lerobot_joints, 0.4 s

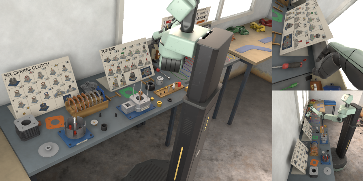R joints 67 69 34 39 -97 -96, 485 -631 174, 10 -16 -98, 85 53 0, 15, tips 19 32 148, 20 79 150, 8 53 89, -13 49 80. Torso joints 522. Base. Camera -424 1201 1178, 41 -71 -58, -84 -54 8
{"j1.pos": 67.0, "j2.pos": 68.6, "j3.pos": 34.2, "j4.pos": 38.5, "j5.pos": -96.5, "j6.pos": -95.7, "grip.pos": 13, "thumb_x.pos": 19.2, "thumb_y.pos": 32.4, "thumb_z.pos": 148.3, "index_x.pos": 20.3, "index_y.pos": 79.5, "index_z.pos": 149.8, "middle_x.pos": 8.3, "middle_y.pos": 52.7, "middle_z.pos": 89.1, "ring_x.pos": -13.4, "ring_y.pos": 48.6, "ring_z.pos": 79.8, "t1.pos": 522.3, "forward.pos": 0.0, "left.pos": 0.0, "turn_left.pos": 0.0}

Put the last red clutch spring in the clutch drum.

{"j1.pos": 67.0, "j2.pos": 68.7, "j3.pos": 34.9, "j4.pos": 38.6, "j5.pos": -97.2, "j6.pos": -95.2, "grip.pos": 13, "thumb_x.pos": 19.3, "thumb_y.pos": 32.2, "thumb_z.pos": 148.3, "index_x.pos": 20.0, "index_y.pos": 79.7, "index_z.pos": 149.7, "middle_x.pos": 8.3, "middle_y.pos": 52.6, "middle_z.pos": 89.1, "ring_x.pos": -13.4, "ring_y.pos": 48.8, "ring_z.pos": 79.2, "t1.pos": 485.6, "forward.pos": 0.1, "left.pos": 0.0, "turn_left.pos": 0.0}
